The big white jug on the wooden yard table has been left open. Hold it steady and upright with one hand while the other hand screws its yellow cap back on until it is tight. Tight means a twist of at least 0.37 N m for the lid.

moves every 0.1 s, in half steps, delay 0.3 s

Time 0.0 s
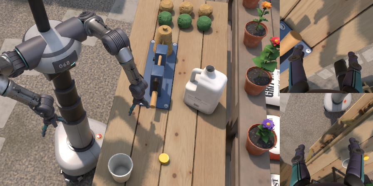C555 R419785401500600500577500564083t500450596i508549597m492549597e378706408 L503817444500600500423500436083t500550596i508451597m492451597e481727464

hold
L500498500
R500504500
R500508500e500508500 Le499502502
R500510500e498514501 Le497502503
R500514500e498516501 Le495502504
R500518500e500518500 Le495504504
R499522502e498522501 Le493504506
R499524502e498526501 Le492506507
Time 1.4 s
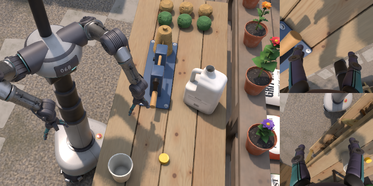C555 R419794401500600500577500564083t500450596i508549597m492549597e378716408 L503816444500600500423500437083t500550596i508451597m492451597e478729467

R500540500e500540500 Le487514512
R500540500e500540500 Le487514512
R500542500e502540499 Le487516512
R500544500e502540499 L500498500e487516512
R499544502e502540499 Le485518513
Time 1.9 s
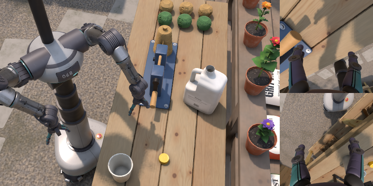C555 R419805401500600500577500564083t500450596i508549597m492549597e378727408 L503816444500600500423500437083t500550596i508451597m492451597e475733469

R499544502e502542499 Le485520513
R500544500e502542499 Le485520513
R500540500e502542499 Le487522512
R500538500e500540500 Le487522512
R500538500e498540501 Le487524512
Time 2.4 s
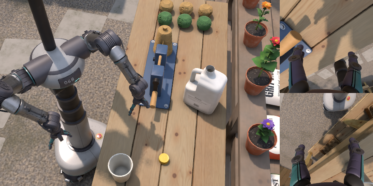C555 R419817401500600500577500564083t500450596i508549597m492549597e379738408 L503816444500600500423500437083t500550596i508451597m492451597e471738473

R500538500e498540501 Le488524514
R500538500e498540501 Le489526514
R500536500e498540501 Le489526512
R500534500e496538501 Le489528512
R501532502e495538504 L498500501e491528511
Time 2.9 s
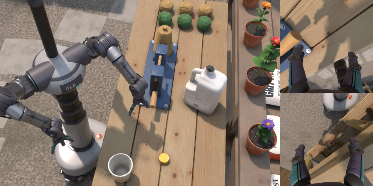C555 R419828401500600500577500564083t500450596i508549597m492549597e378749408 L503816444500600500423500436083t500550596i508451597m492451597e468745476

R501528502e497534503 Le493526511
R498526501e498528501 Le494522508
R500524500e500524500 Le495518506
R500520500e500520500 L500502500e497516503
R500516500e500516500 Le497514503
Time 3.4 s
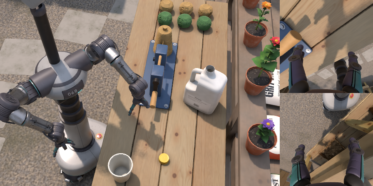C555 R419837401500600500577500564083t500450596i508549597m492549597e378759408 L503816444500600500423500437083t500550596i508451597m492451597e465752479

R500512500e500512500
R500508500e500508500
R500506500
hold
hold
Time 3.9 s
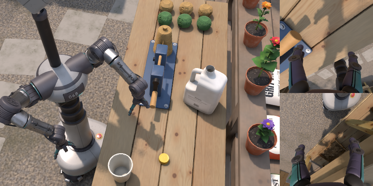C555 R419842401500600500577500564083t500450596i508549597m492549597e378763408 L503816444500600500423500437083t500550596i508451597m492451597e464755480

hold
L512510484503502491500t500497500i500503500m500503500
L524520462508504477500t500493500i500507500m500507500
L535528442505506467500t500490500i500510500m500510500
L543532427499508461500t500493501i500502501m500502501e512544455
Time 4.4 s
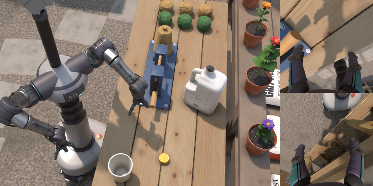C555 R419842401500600500577500564083t500450596i508549597m492549597e378763408 L504817443503600501422503437083t500549596i508451597m492451597e465757478

L551532418486510458500t500489502i500508502m500508502e519542467
L554528413470512461500t500502500i500501500m500501500e516540470
L550522416457512467500t500500499i500502499m500502499e515534479
L546514424451510475500t500501498i500500498m500500498
L542508431449510482500t500497500i500501500m500501500
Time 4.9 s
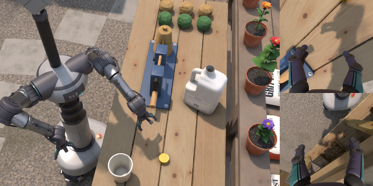C555 R419843401500600500577500564083t500450596i508549597m492549597e378763408 L517825422537592491423525441065t500537598i508461598m492461598e467768467

L538504439449508488500t500485500i500511501m500511501
L531500449454508493500t500500499i500501500m500501500
L525500459462506497500t500493500i500507500m500507500
L518500470470504498500t500507499i500496499m500496499
L513500480480504497500
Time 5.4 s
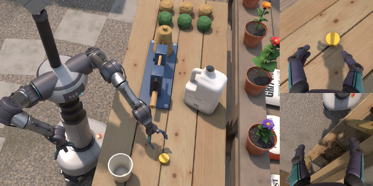C555 R419843401500600500577500564083t500450596i508549597m492549597e378763408 L528827403548571449421509439054t500531597i508466598m492466598e475775466

L507498489489502499500
hold
hold
hold
L498520492t500494500i500503500m500503500
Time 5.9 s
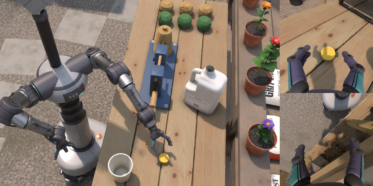C555 R419843401500600500577500564083t500450596i508549597m492549597e378763408 L531827398547561437420500440064t500538596i508463597m492463597e481779467

L497542482t500492500i500505500m500505500
L500552479t500493500
L505552482t500498500i500505500m500505500
L507544488i500505500m500505500
L506532492i500505500m500505500
L503518495t500499500i500505500m500505500
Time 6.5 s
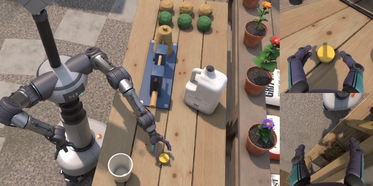C555 R419843401500600500577500564083t500450596i508549597m492549597e378763408 L531836395547561437420500440053t500531596i508467597m492467597e481789463

Lt500497500i500505500m500505500
Lt500496500i500505500m500505500
Li500505500m500505500
Lt500501500i500505500m500501500
Lt500499500i500501500
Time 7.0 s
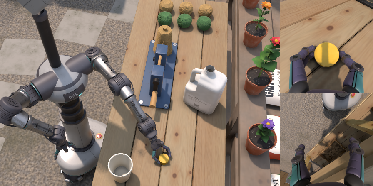C555 R419843401500600500577500564083t500450596i508549597m492549597e378763408 L532842393547562437420500440045t500530596i508474597m492474597e482794462

Lt500493499i500503499m500504499
Lt500487499i500506499m500508499
Lt500485498i500509498m500510498
Li500510498m500510498
R500498500 Lt500486498i500512498m500512498
R500492500e500494500 L500494500i500511498e502494501
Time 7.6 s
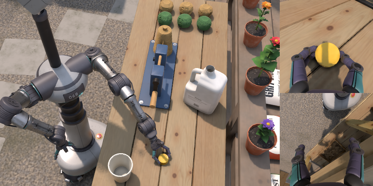C555 R419843401500600500577500564083t500450596i508549597m492549597e378763408 L532842393547561437420500440042t500529596i508476597m492475597e482794462

R500484500e500484500 L500484500e502484501
R498474501e500474500 L500474500e500474500
R498464501e500464500 L500464500e500464500
R501454502e498458501 L500454500e500456500
R501448502e495454504 L501446502e498450501
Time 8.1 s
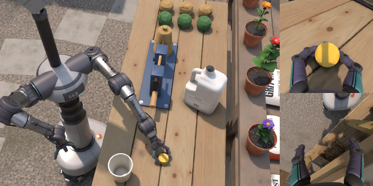C555 R419840401500600500577500564083t500450596i508549597m492549597e377760408 L533839393547561437420500440041t500528596i508477597m492475597e482791462

R500450500e495456504 L501450502e498452501
R500456500e498460501 L498456501e500458500
R500462500e500462500 L500462500e500462500
R498462501e500462500 L500462500e500462500
R498462501e502460499 L500462500e500462500
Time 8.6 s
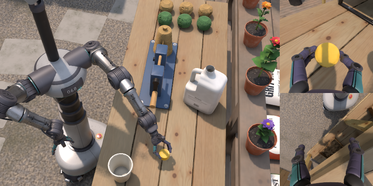C555 R419827401500600500577500564083t500450596i508549597m492549597e377748409 L533827393547561437420500441041t500528596i508477597m492475597e482778462

R500460500e502458499 L500458500e500460500
R500458500e500458500 L500458500e500458500
R500458500e500458500 L498458501e500458500
R500458500e500460500 L498458501e500458500
R500458500e500460500 L500458500e500460500
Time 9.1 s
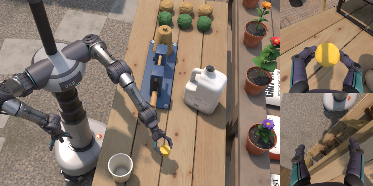C555 R419816401500600500577500564083t500450596i508549597m492549597e377737409 L533816393547561437420500440041t500528596i508477597m492475597e482767462

R501460502e500460500 L500460500e500460500
R501462502e502460499 L501462502e500460500
R500460500e500460500 L501460502e500458500
R498458501e498460501 L500458500e500458500
R498460501e500460500 L500458500e500460500
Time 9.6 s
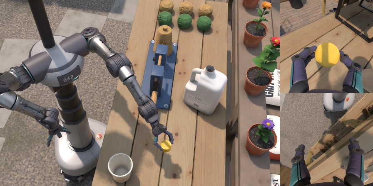C555 R419805401500600500577500564083t500450596i508549597m492549597e377726409 L533804393547561437420500440041t500528596i508477597m492475597e482756462

R500462500e502460499 L500462500e500462500
R500470500e505462496 L498470501e502466499
R500480500e507472496 L498480501e502476499
Le500490500
hold
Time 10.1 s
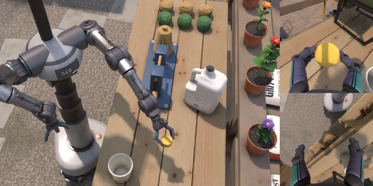C555 R419794401500600500577500564083t500450596i508549597m492549597e377715409 L533793393547561437420500440041t500528596i508477597m492475597e482745462

hold
hold
hold
L510492520500496500500
L519484544500490500500
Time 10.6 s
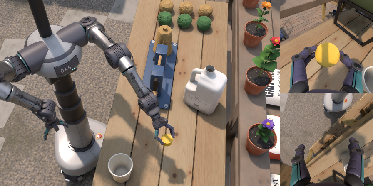C555 R419793401500600500577500564083t500450596i508549597m492549597e378713408 L532792393547561437420500440041t500528596i508477597m492475597e482744462

L528478567500484500500
L537474581500480500500
L542472592500476500500
L543472596500474500500
L542470598500476500500
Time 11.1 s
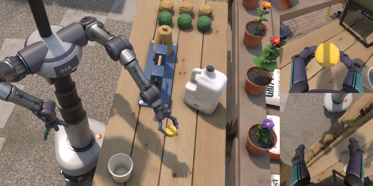C555 R419793401500600500577500564083t500450596i508549597m492549597e378713408 L539788406554561442427500432041t500528596i508477597m492475597e484733467

L542470598500476500500
L544470598500476500500
L544470598500476500500
L543470596500476500500
L543470596500476500500
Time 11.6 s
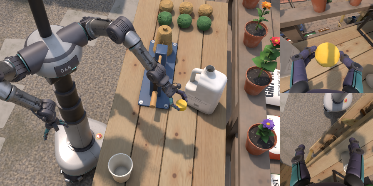C555 R419793401500600500577500564083t500450596i508549597m492549597e378713408 L551780434566561456445500417041t500528596i508477597m492475597e486721478

L542472594502476499500
L541474588502476499500
L535476575500480500500
L526480561500484500500
L520484546500488500500
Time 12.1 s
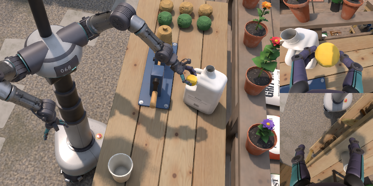C555 R419793401500600500577500564083t500450596i508549597m492549597e378713408 L563772460574561472465500406041t500528596i508477597m492475597e488715489

L516490533500492500500
L510494518500496500500
hold
hold
hold
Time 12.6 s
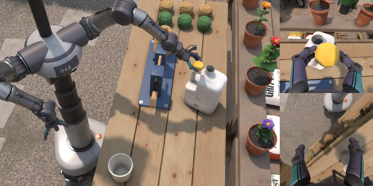C555 R419793401500600500577500564083t500450596i508549597m492549597e378713408 L568769471576562480474500403041t500528596i508477597m492475597e489714493

hold
L520500503
L542502506
L553504509
L553506509
L547514509
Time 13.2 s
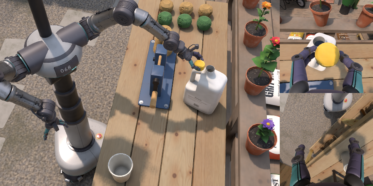C555 R419793401500600500577500564083t500450596i508549597m492549597e378713408 L573769472576562480474500403041t500528596i508477597m492475597e492717494

L538524508
L520528504
L507526502
L500520500
L498516501
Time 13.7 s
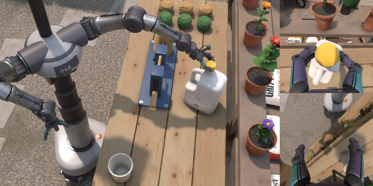C555 R419793401500600500577500564083t500450596i508549597m492549597e378713408 L584774474576562480474500403041t500528596i508477597m492475597e500728496

L500514500
L500510500
L500506500
hold
hold
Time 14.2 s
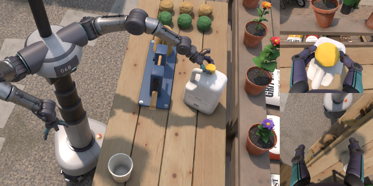C555 R419793401500600500577500564083t500450596i508549597m492549597e378713408 L584779474576562480474500403041t500528596i508476597m492475597e501731496

hold
L500498500t500493499i500505499m500506499
Lt500499500i500500501m500500501
L500498500t500501500i500499500m500499500
hold
Lt500501500i500499500m500499500
Lt500501500i500499500m500499500
Lt500505500i500495500m500495500
L498496501t500507500i500491500m500492500
L488478503t500505500i500492500m500493500
L479460508501502502500t500501500
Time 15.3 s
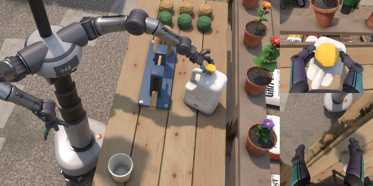C555 R419793401500600500577500564083t500450596i508549597m492549597e378713408 L584779474576562480474500403047t500531596i508474597m492472597e502731496

L469460522502518514500
L464472534503534524500
L467500537500546529500
L471530536497554526500
L474556533492556517500
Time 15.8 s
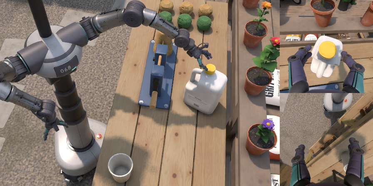C555 R419793401500600500577500564083t500450596i508549597m492549597e378713408 L578771478567569471462498407058t500535596i508466597m492466597e499722506

L476574530488556508500
L476586530483554492500
L477590528479546479500
L480580523479534473500
L483566520483522472500
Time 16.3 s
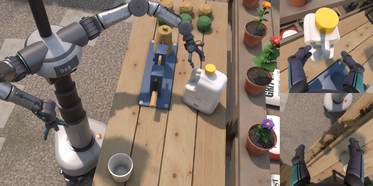C555 R419793401500600500577500564083t500450596i508549597m492549597e378713408 L570787486535571439422486439058t500535596i508466597m492466597e504740528

L488548514489514476500
L492532509494508481500
L497516503497504488500
L498504501
hold
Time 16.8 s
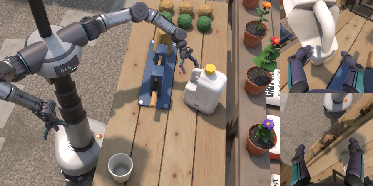C555 R419793401500600500577500564083t500450596i508549597m492549597e378713408 L566803491535554424410499457058t500535596i508466597m492466597e503755537

hold
L507512481502498501500t500496500i500501500m500501500
L516524464504498501500t500493500i500504500m500505500
L518526463
L514520471t500497500i500504500m500505500
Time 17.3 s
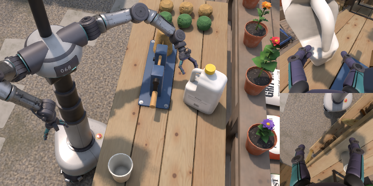C555 R419793401500600500577500564083t500450596i508549597m492549597e378713408 L566805490536553423410500457057t500534596i508466597m492466597e504755535

L506510484500498500500i500504500m500505500
L500504494i500505500m500505500
Lt500499500i500505500
Lt500497500i500505500m500505501
Li500505500m500506501
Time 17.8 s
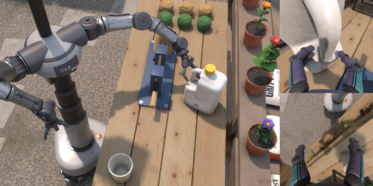C555 R419793401500600500577500564083t500450596i508549597m492549597e378713408 L569809484537554425410501456046t500529596i508472597m492471596e507758526

Lt500495500i500505500
Lt500495500i500505500m500505501
Lt500495500i500505500m500505501
Lt500495500i500506500m500505500
Lt500495500i500506500m500505500
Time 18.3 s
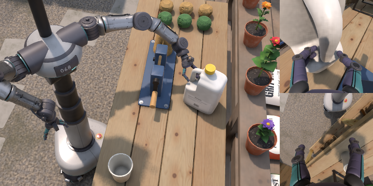C555 R419793401500600500577500564083t500450596i508549597m492549597e378713408 L569809483537554425410501456036t500524596i508478597m492476596e507758526

Lt500495500i500506500m500505500
Lt500495500i500506500
Lt500495500i500506500m500504501
Lt500495500i500501499m500504500
Lt500499500i500502499m500500501
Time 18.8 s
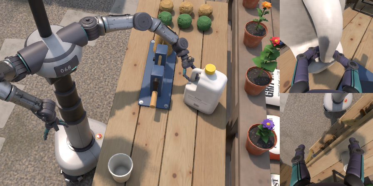C555 R419793401500600500577500564083t500450596i508549597m492549597e378713408 L569810483537554425410501456022t500517596i508485597m492482596e507758526

Lt500489496i500511496m500508498
L499500498t500479489i500519492m500516494
L503500489500496500500t500473483i500524488m500522490
L506500479500490500500t500480490i500518492m500516494
L509498468498486501500
L513500459498482501500t500482490i500512495m500517494
L512500457501478502500t500488492i500504498m500517493
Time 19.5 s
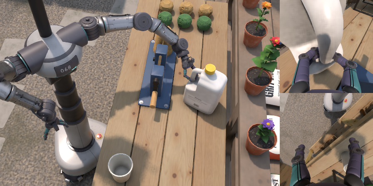C555 R419792401500600500577500564083t500450596i508549597m492549597e378713408 L570809482540554426412501453011t500511594i508493595m492485595e507758525

L508496458500476500500t500488492i500512494m500510497
L507496452500474500500t500488493m500506499
R501500498 L506496457500476500500
L507498475t500490494i500511495m500506499
Lt500490494i500510496m500507498
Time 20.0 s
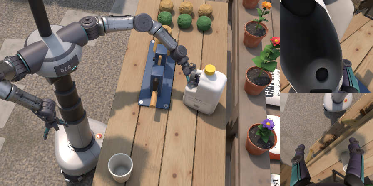C555 R419792402500600500577500564083t500450596i508549597m492549597e378713408 L573809471554554436424500435000t500497589i508502591m492502590e508757521

Lt500490493i500510495m500508496
R500500500 L501500498t500491495i500509496m500507497
Lt500497501i500504500m500503501
L502500499500500500500t500503504i500499503m500497504
Lt500504504i500499503m500497504
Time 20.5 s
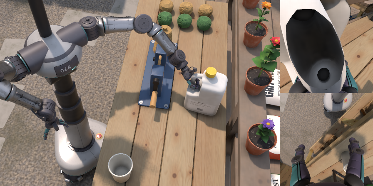C555 R419792401500600500577500564083t500450596i508549597m492549597e378713408 L573808468558553439427500431000t500494589i508507591m492503591e508757520

Lt500502503m500498503
hold
Lt500499501m500499502
Lt500506502i500495501m500496503
Li500494501m500495503
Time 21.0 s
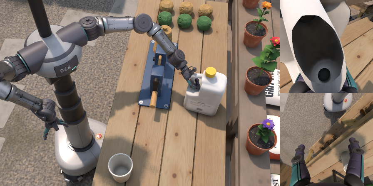C555 R419792401500600500577500564083t500450596i508549597m492549597e378713408 L573808469559552439428501431000t500497594i508505596m492503594e508758521

hold
hold
Li500495502
hold
hold
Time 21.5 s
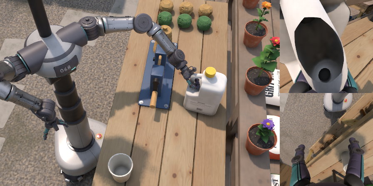C555 R419792401500600500577500564083t500450596i508549597m492549597e378713408 L573808469559553439428501431000t500498593i508503595m492503594e508757521

hold
hold
Lt500504502m500495502
Li500495502
hold
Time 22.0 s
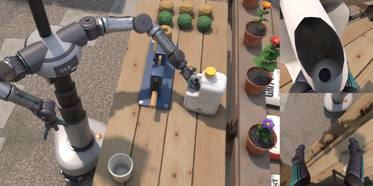C555 R419792401500600500577500564083t500450596i508549597m492549597e378713408 L573808469559553439428501431000t500498593i508504595m492503594e508757521

hold
hold
hold
Lt500504501
hold
